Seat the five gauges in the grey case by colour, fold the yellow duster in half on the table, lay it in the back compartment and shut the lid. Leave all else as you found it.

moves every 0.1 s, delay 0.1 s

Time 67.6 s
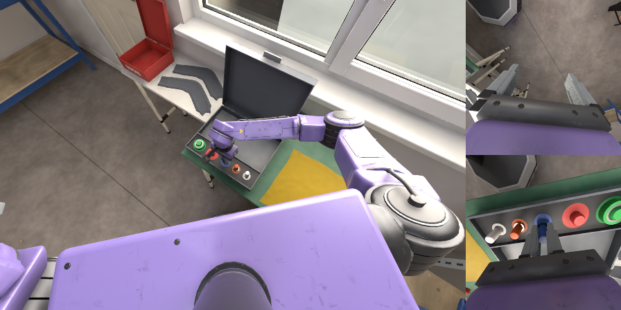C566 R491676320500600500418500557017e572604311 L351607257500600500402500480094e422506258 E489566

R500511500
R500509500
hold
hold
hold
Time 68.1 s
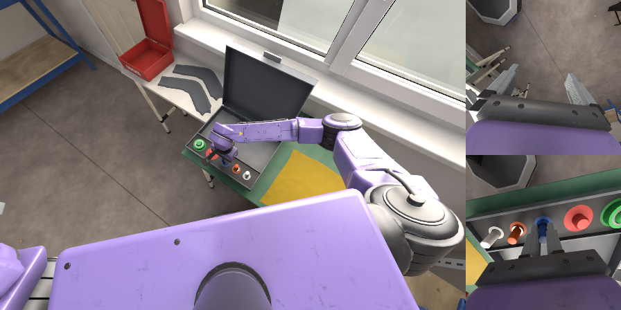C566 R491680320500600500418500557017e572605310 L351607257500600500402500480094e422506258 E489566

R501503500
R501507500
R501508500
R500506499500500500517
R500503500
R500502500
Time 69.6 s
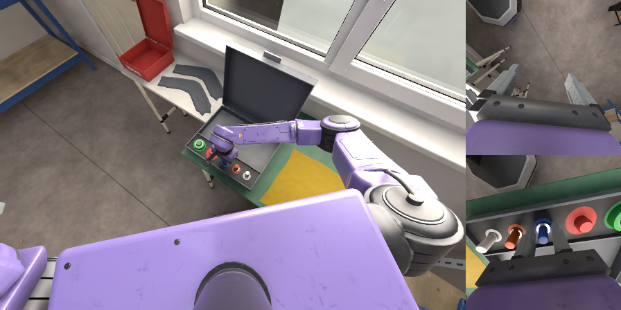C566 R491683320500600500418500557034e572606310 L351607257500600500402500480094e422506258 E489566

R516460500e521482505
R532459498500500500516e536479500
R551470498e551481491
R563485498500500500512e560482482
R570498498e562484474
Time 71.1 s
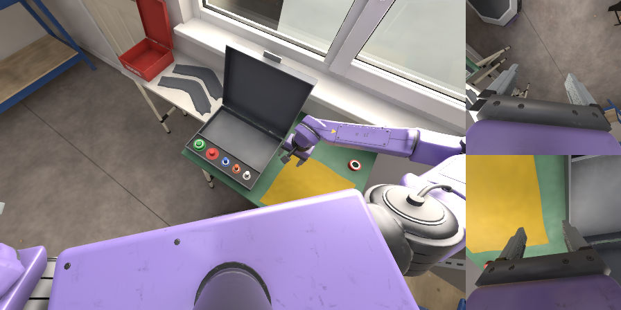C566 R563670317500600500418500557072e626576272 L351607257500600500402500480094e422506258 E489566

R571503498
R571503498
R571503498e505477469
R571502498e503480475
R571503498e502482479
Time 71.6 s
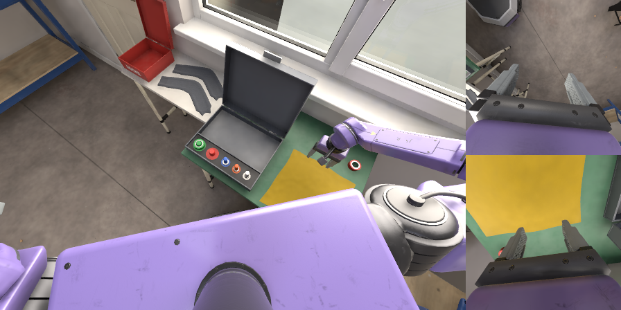C566 R594671316500600500418500557072e630566257 L351607257500600500402500480094e422506258 E489566

R571503498
R571503498
R570505498
R566507500
R553514503
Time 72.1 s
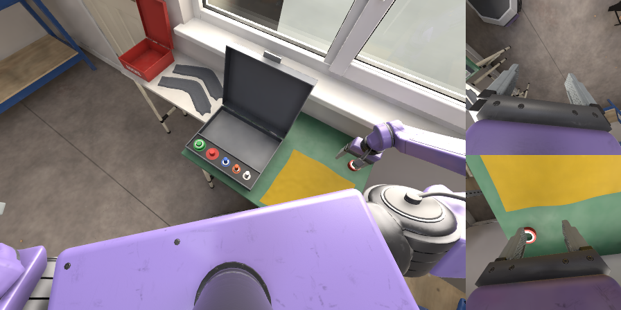C566 R624673315500600500418500557072e630563252 L351607257500600500402500480094e422506258 E489566

R536518506
R518517506
R507511504
R502505502
R500502501
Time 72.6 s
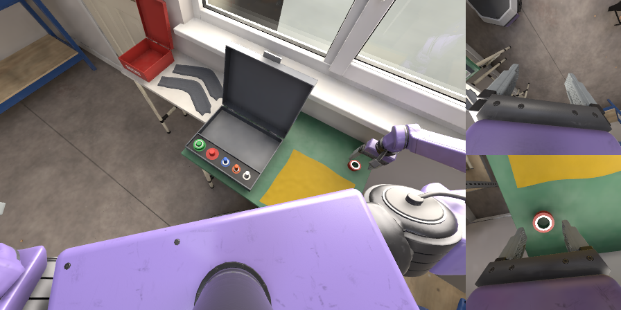C567 R636679317500600500418500557072e630567256 L351607257500600500402500480094e422506257 E489566

hold
hold
hold
R500511500
R499521499500500500491
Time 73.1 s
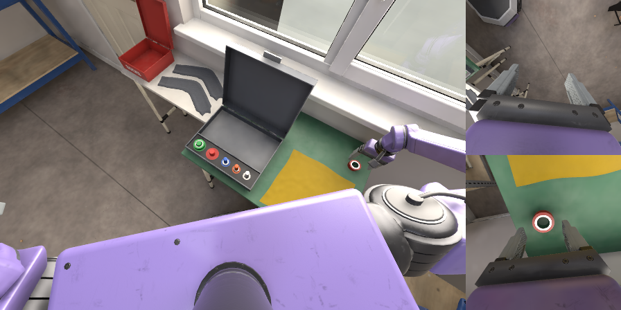C566 R637681317500600500418500557072e630567257 L351607257500600500402500480094e422506258 E489566

R499529499
R499527499
R500519500
hold
hold
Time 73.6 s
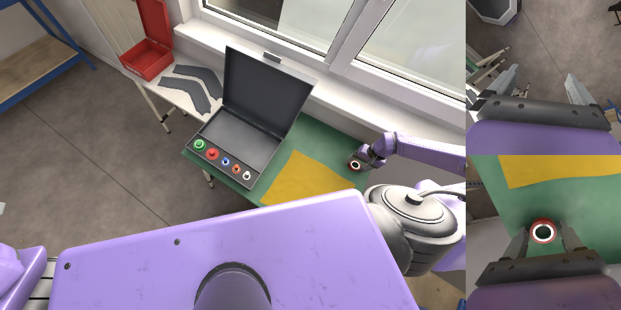C566 R636690317500600500418500557063e629572262 L351607257500600500402500480094e422506258 E489566

R500499499500500500460
R500499499500500500460
R500500500500500500460
R500500500500500500490
R500500500500500500490
R500500500500500500490
hold
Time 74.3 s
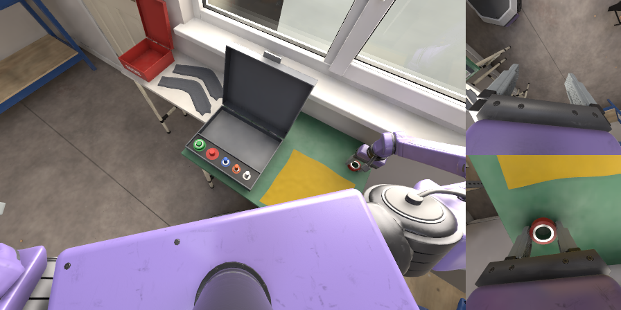C566 R636690317500600500418500557049e629572262 L351607257500600500402500480094e422506258 E489566

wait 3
R500487500
R498473500
R489457501
R476450501e502478475
R458457502e501482481
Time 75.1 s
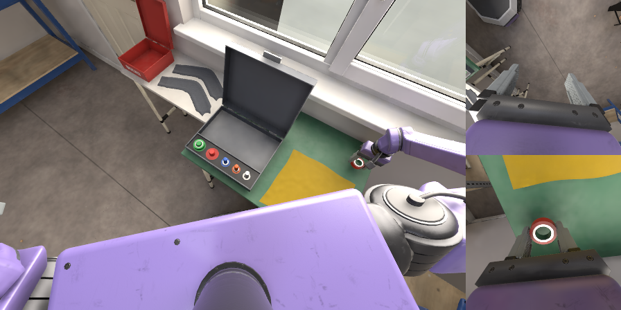C566 R633679317500600500418500557049e630567255 L351607257500600500402500480094e422506258 E489566

R444470503e500487491
R434483504500500501500
R432489504
R431490504
R431490504
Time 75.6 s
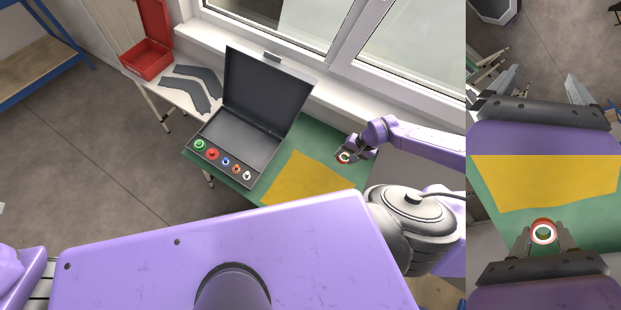C566 R607669318500600500418500557049e630564254 L351607257500600500402500480094e422506257 E489566

R431490503
R431490503
R431491504
R431492504
R431494504
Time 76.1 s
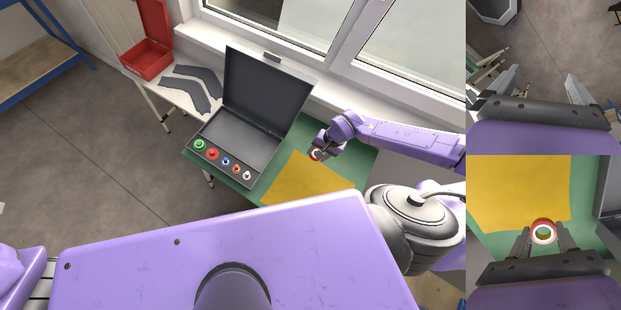C566 R578665320500600500418500557049e628572266 L351607257500600500402500480094e422506258 E489566

R431495504
R431497505e478528546
R431498506e472531547
R431501506
R431503506
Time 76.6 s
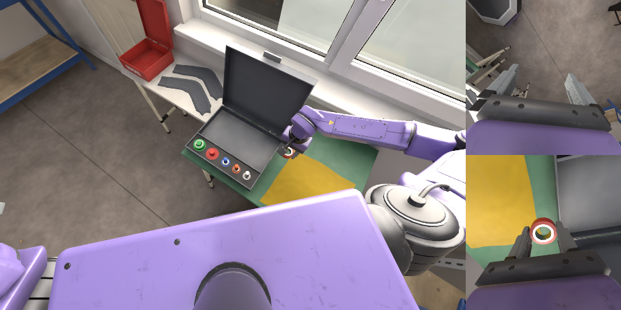C566 R548665322500600500418500557049e619584285 L351607257500600500402500480094e422506258 E489566

R432504507
R432504507
R432504507e448524538
R431504507e444523534
R431504507e441521529
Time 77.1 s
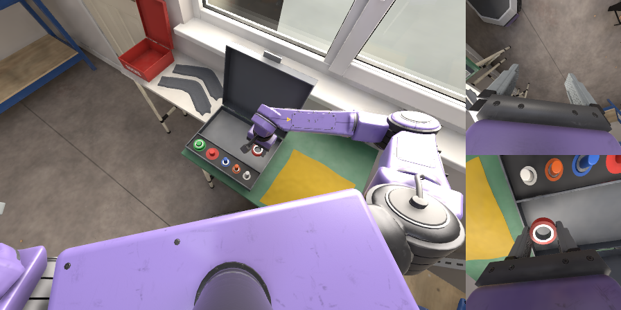C566 R519667326500600500418500557049e598594304 L351607257500600500402500480094e422506258 E489566

R431504507
R432504507
R432504507
R432505507e435510511
R436507507e437510505
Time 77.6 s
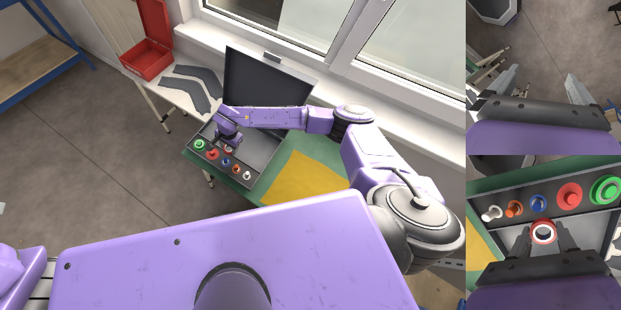C566 R489669329500600500418501557049e570600313 L351607257500600500402500480094e422506258 E489566

R451513505
R470518503
R487517502
R497512501
hold
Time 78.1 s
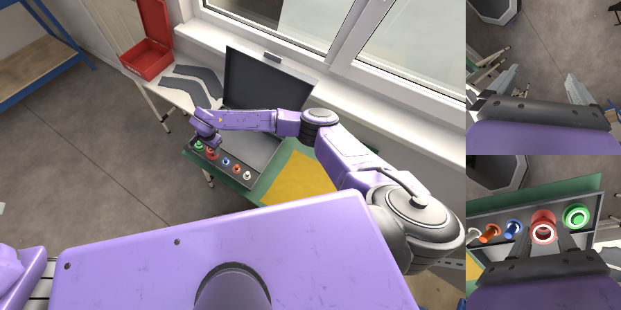C566 R475675330500600500418500557049e556604313 L351607257500600500402500480094e422506258 E489566

R501503500
hold
hold
hold
hold
hold
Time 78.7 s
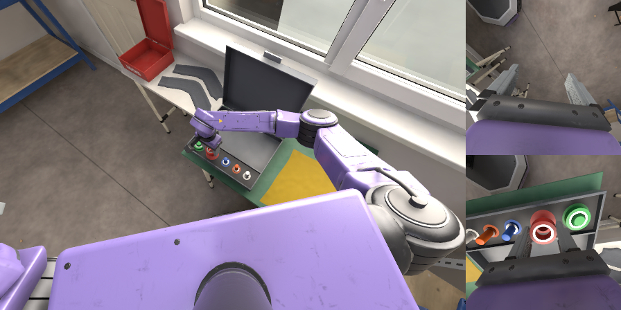C566 R475676330500600500418500557049e556604312 L351607257500600500402500480094e422506258 E489566

hold
R501499500
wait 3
R500503500
R500508500
R500512499
R500513500
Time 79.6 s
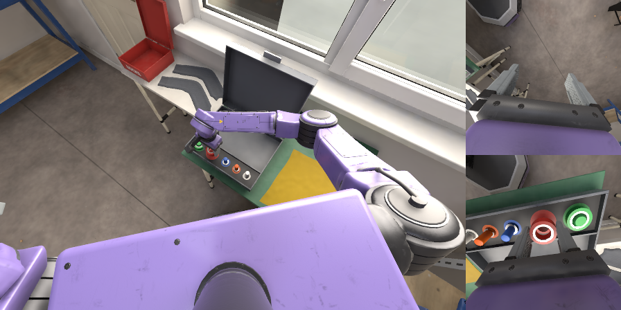C566 R476679330500600500418500557049e556605312 L351607257500600500402500480094e422506258 E489566

R501509500
hold
hold
hold
R500505500
R500510500
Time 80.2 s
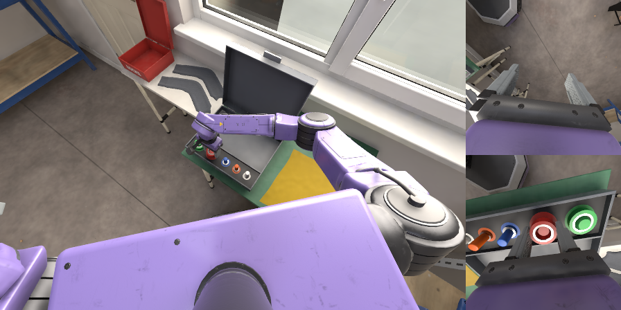C566 R476681331500600500418500557049e555606311 L351607257500600500402500480094e422506258 E489566

R500511499
R500507499500500500510
R500503500
hold
R500501500
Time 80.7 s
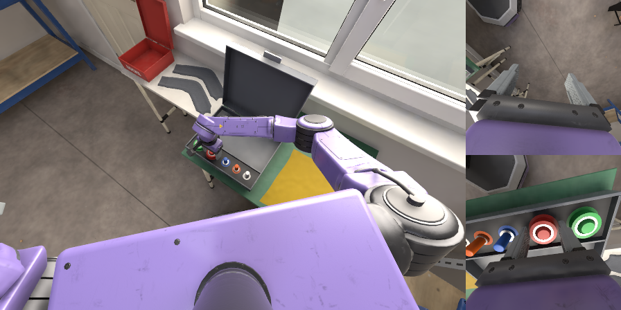C566 R476684331500600500418500557059e554607310 L351607257500600500402500480094e422506258 E489566

hold
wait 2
R500487500
R502473500
R513458499e521483510
R528454498e535481510
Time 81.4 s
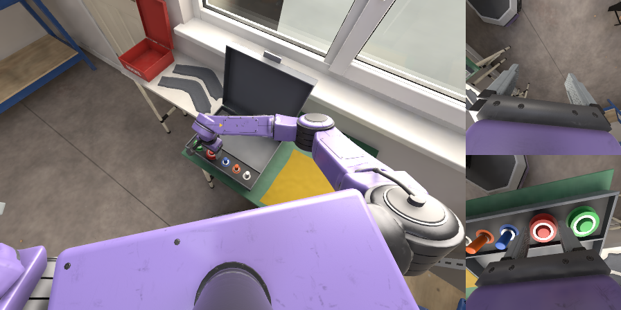C566 R477677330499600500418500557059e557604312 L352607257500600500402500480094e422506258 E489566

R546460497e550481506
R558469496e559482500
R566477495e564483493
R567480495e564483487
R568481495e563481482
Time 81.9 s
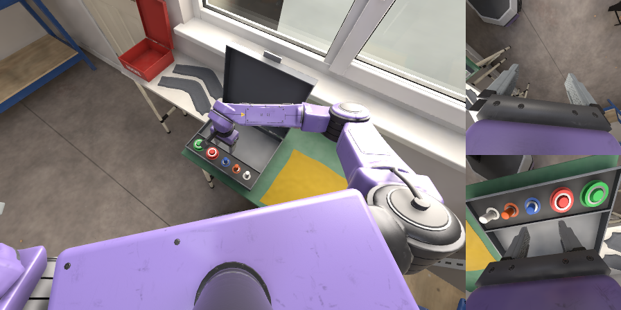C566 R499663329499600500418499557059e581597312 L351607257500600500402500480094e422506258 E489566

R565482495e559481478
R556484495e549482478
R543488496e536486481
R526493498e521493487
Re509497494
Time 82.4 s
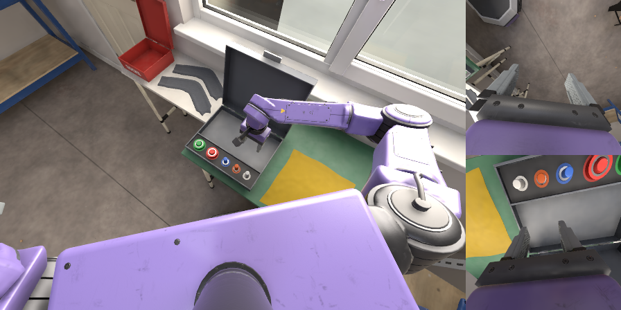C566 R520657327499600500418499557059e601590303 L351607258500600500402500480094e422506258 E489566

hold
R500500500
hold
B500500499
B499500495
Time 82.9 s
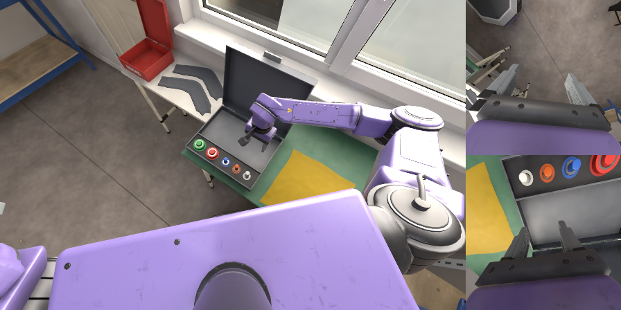C566 R522657327500600500418500557059e602590303 L351607257500600500402500480094e422506258 E489566

B496500485
B493500474
L501499500 B491500465
R502499499 L502499500 B490500457
B488501447
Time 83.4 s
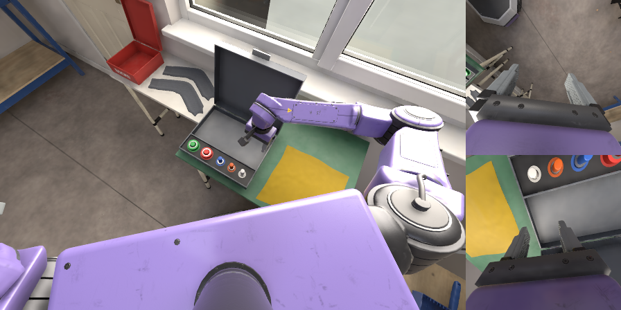C566 R522657327500600500418500557059e602590303 L351607258500600500402500480094e422506258 E489566

R501500500 B485501438
B484501432
L501499500 B483501428
B482501422
B481501418
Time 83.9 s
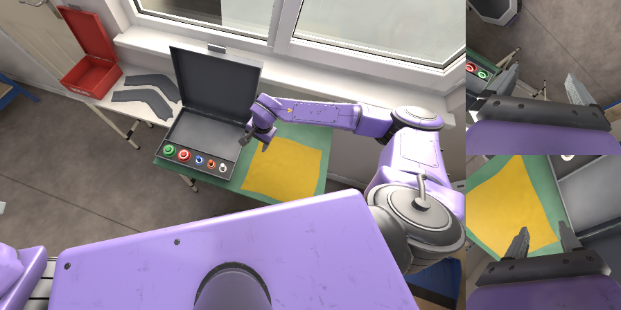C566 R522657327500600500418500557059e602590302 L352607258500600500402500480094e422506258 E489566

R501500499 B481501417
B482501418
B482502419
B483502422
B484501426
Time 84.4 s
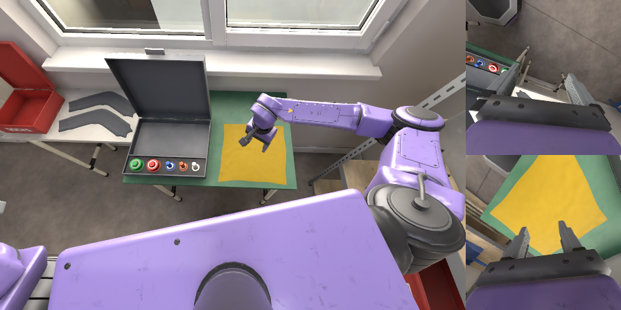C566 R523657327500600500418500557059e602590302 L352607258500600500402500480094e422507258 E489566

R499500500 B485501433
B486501439
B488501447
R499499500 B491501457
L499500499 B494501466
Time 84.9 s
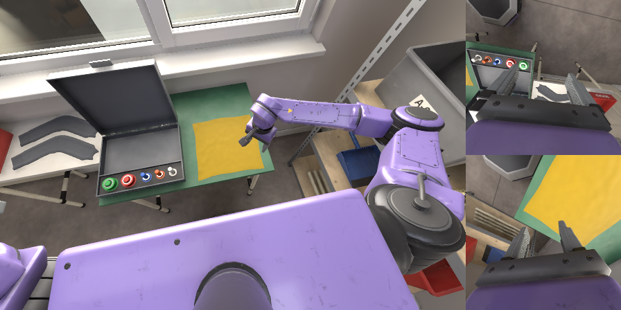C566 R522657327499600500418500557059e602590303 L351607258500600500402500480094e422507258 E489566

B496501476
B498501487
R498500501 L499501499
hold
R499500500
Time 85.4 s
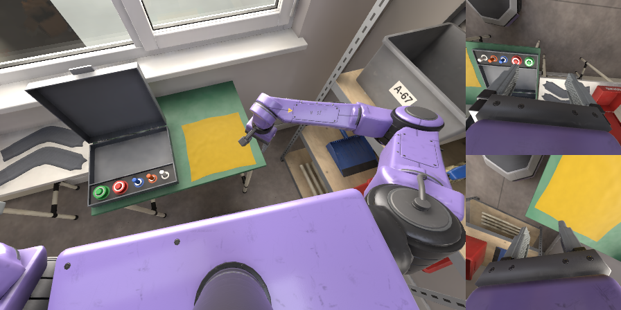C566 R522657327500600500418500557059e602590303 L351607258500600500402500480094e422506258 E489566

hold
hold
hold
hold
hold
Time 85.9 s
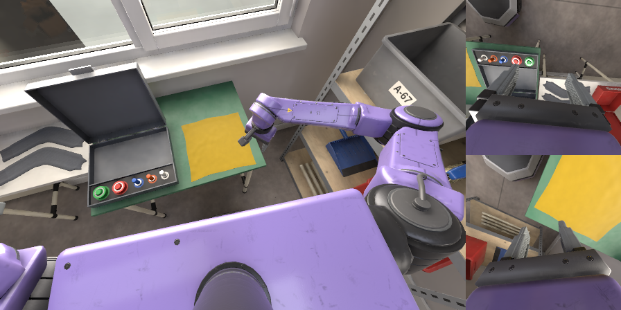C566 R522657327500600500418500557059e602590303 L351607258500600500402500480094e422506258 E489566

B500500500
L501501501
L503504503498502499500
L506509506495505498500e498503505
L510515511491509497500e496505508
L514522516488513496500e495508511
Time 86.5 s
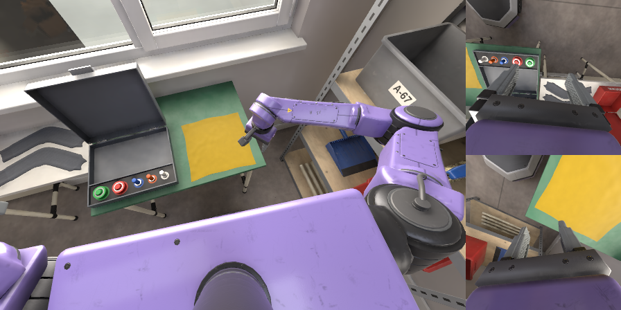C566 R522657327500600500418500557059e602590303 L353609259501600497401501484094e421507259 E489566

L519528520486517495500e494511515
L524534524484521494500e493514518
L528538529483524494500e492516520
L532542533482527495500e492519522
L537545537483530496500e492521523
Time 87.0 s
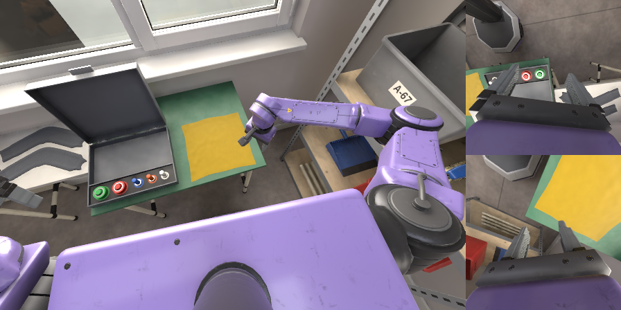C566 R522657327500600500418500557059e602590303 L362622268505596473401508511094e418513267 E489566

L543547542486533496500e493522523
L550548547490535496500e493523523
L557548551494536496500e493525522
L565547555499535495500e493525520
L572544557503534494500e494526519
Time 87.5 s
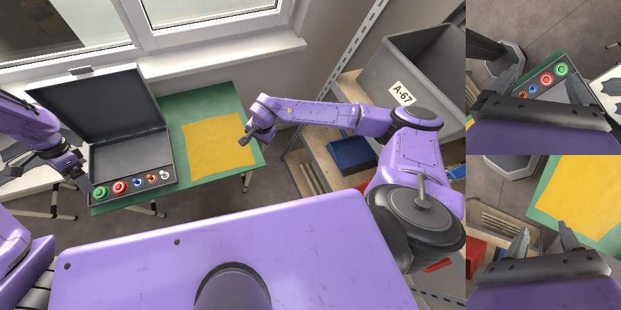C566 R522657327500600500418500557059e602590303 L382643287491589456419519555094e416524277 E489566

L579538559507532493500e494525517
L584531559511529492500e495524515
L588523557514525490500e494522512
L587515553516521489500e495521511
L583507548516518488500e495519509
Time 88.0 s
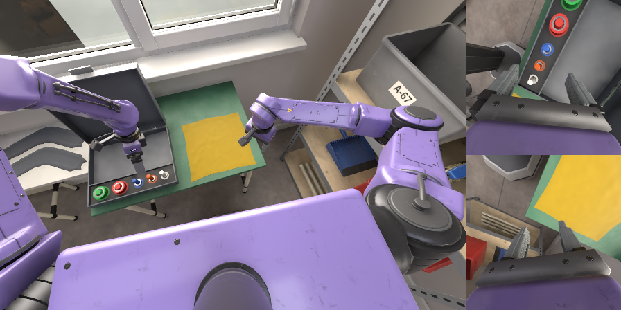C566 R522657327500600500418500557059e602590303 L417657312485595473453517587094e414535284 E489566

L576500542516514489500e495516507
L566495537514511489500e495514505
L554493530512508491500e496511504
L541493522510506492500e497509503
L528494515507503495500e497505501
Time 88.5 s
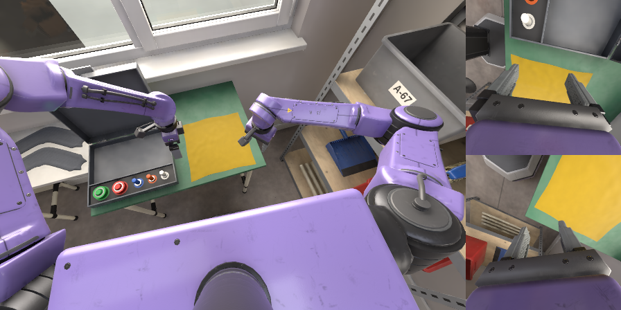C566 R522657327500600500418500557059e602590303 L446657329496600495472504596094e413541287 E489566

L515496507504502497500e498503500
Le499501500
hold
hold
L499500500
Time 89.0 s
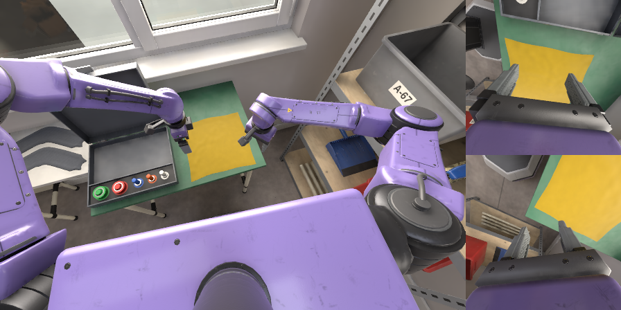C566 R522657327500600500418500557059e602590303 L452656331500600500474500597094e413541287 E489566

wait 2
R497505506500505500500 L499508502500500500474
R493510513500510500491 L498518505500500500460
R489517522500516500500 L497533510500500500460
R486522528500520500500 L496542514500499499460
R484525532500523500500 L496547515
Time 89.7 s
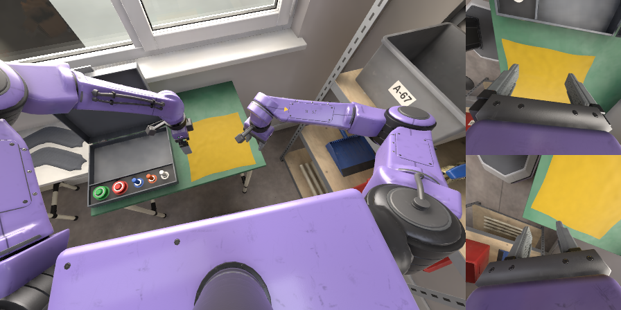C566 R519662333500600500428500569050e597593305 L451665334500600500474500597071e414549291 E489566

R484526533500524500500 L496546515500500499479
R484525532501524500500 L497539511501500500500
R484525532501524500500e471519506 L498529506
R484525532501524500500e469520505 L500517502
R485525531500523500500 L500507501
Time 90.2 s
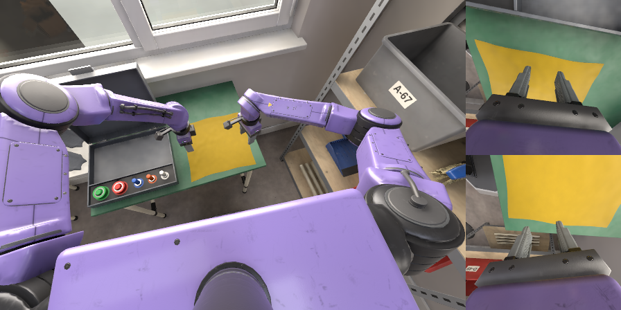C566 R513672346500600499454501589050e585600309 L450680338500600500474500597050e417562294 E489566

R488524525501518500500
R491521517501512500500
R496515508501506500500
hold
hold
